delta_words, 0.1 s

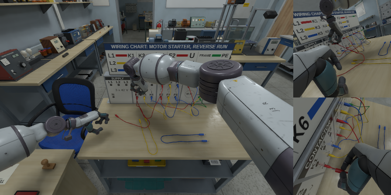R -79 529 738, -48 82 30, 85 52 -6, 0, tips 23 43 133, 27 68 136, 9 56 79. L -257 603 488, 45 87 19, -52 43 -74, 13, tips 24 -35 133, 26 -82 136, 9 -55 93. Base. Head 0 38. Camera 1521, 0 62 79, 100 0 0

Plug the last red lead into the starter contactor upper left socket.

R up 2 away 28 cw 3 tipleft 1t503517491i504483489m500500500 L left 1 down 1 close 1t500500500m500500499 B500500500
